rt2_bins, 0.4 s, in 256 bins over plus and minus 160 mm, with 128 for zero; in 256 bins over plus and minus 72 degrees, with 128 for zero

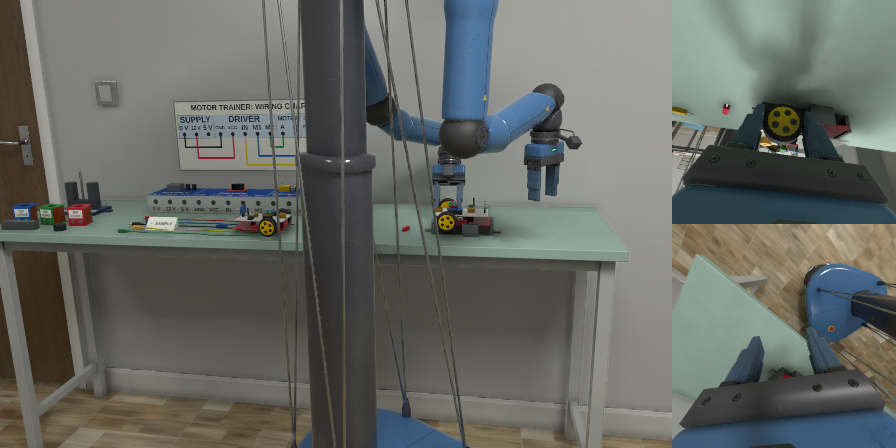R 360 -214 949, 2 0 -100, -100 6 -2, 60. L 434 130 854, -43 -31 -85, 58 -82 0, 53. Base. Camera -1018 -1007 1270, 64 72 -24, 74 -67 -3

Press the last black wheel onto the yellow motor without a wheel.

0 128 128 128 128 128 128 92 124 121 122 128 129 128 138 128 128 128
